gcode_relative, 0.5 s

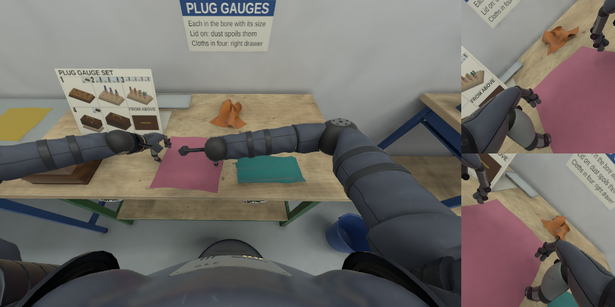R 494 63 956, 2 0 -100, 100 7 2, 62, tips 15 8 124, 24 85 125, 6 85 125, -10 41 66, -21 39 59. L 512 290 956, 2 0 -100, -98 19 -2, 63, tips 14 -8 124, 24 -85 125, 7 -86 125, -10 -41 66, -21 -39 60. Base. Head 0 54. Camera 124 1 1494, 58 0 -81, 0 -100 0

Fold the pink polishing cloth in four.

T1 G91 G1 X1.0 Y2.7 Z-3.9 A-0.4 B0.3 C-0.3 S62.1
T2 G91 G1 X1.4 Y2.3 Z-3.4 A-0.2 B0.4 C-0.3 S63.0
